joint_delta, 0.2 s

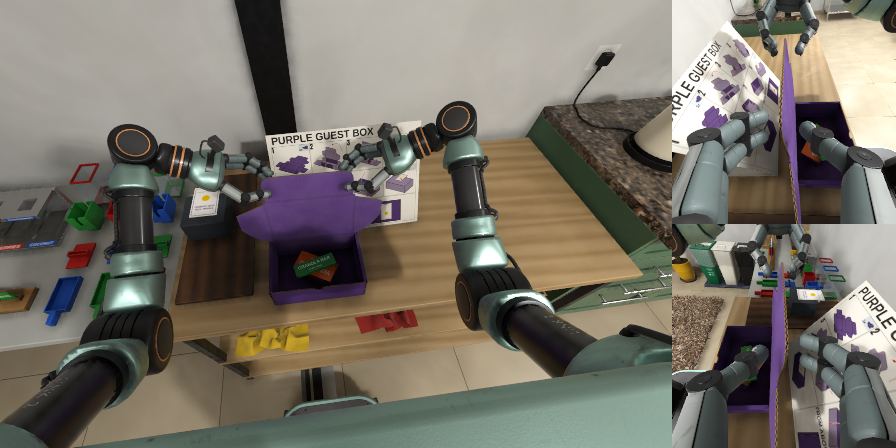R joints 33 8 85 68 -102 18, 577 -93 1079, 6 85 -52, 99 0 12, 32, tips 0 -25 146, 12 24 147, -12 24 147. L joints 33 8 86 68 -102 19, 576 92 1080, 7 -85 -53, -99 -1 -11, 32, tips 0 25 145, 12 -24 146, -12 -24 146. Torso joints 780. Base. Head -7 54. Camera 127 -9 1532, 58 -7 -81, -12 -99 0

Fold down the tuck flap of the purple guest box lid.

R501497503498498504499t500500500i500500500m500500500 L500500500500500500501t500500500i500500500m500500500 B500500500
